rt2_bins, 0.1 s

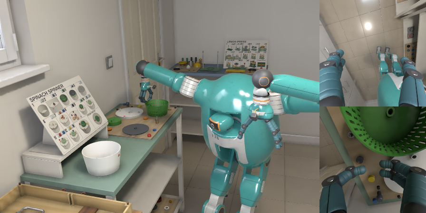R -164 -731 63, -1 0 -100, 100 7 -1, 27, tips 0 -23 129, 12 21 131, -12 21 131. L 390 260 234, 0 0 -100, 0 -100 0, 126, tips 0 75 145, 12 -74 147, -12 -74 147. Base. Camera 1492 643 775, -75 -57 -33, -59 80 -5

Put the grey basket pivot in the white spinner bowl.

0 116 131 123 128 128 128 201 128 128 128 128 128 128 128 128 128 128 128 128 128 128 128 0 128 128 128 128 128 128 128 128 128 128 128 128
